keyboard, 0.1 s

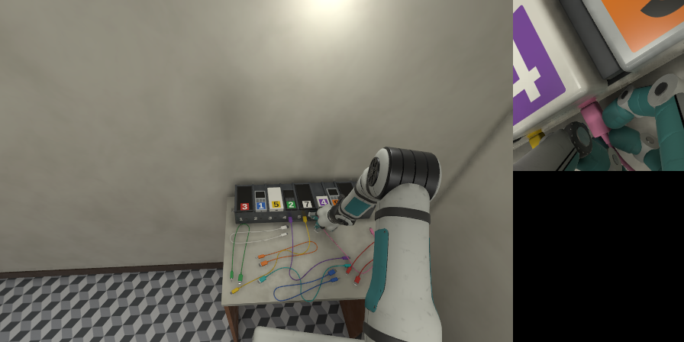R 284 886 620, -14 86 49, 2 50 -86, 26, tips 0 28 99, 16 -3 132, 9 14 131, -11 15 131, -15 -4 133. Base. Camera 922, 0 69 73, 100 0 0

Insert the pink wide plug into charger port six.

> z5 thumb 0 0 -1 index 2 -1 1 middle 1 1 1 ring -1 1 1 little -2 -1 1
